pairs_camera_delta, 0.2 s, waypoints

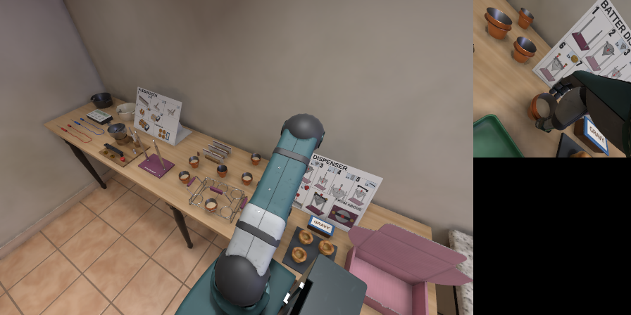R 208 259 974, 0 71 71, 49 -62 61, 61, tips 15 9 125, 21 86 126, 4 83 126. Base. Head -52 45. Camera 936, 0 -71 -71

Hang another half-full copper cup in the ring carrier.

position x=+0 y=+2 z=+2 rotation rx=+0.0 ry=+0.2 rz=+0.0 grip=-8 thumb thumb_x=+0 thumb_y=+4 thumb_z=+0 index index_x=+0 index_y=-4 index_z=+0 middle middle_x=+0 middle_y=-6 middle_z=+0 | head pan=+0.1 tilt=+0.0
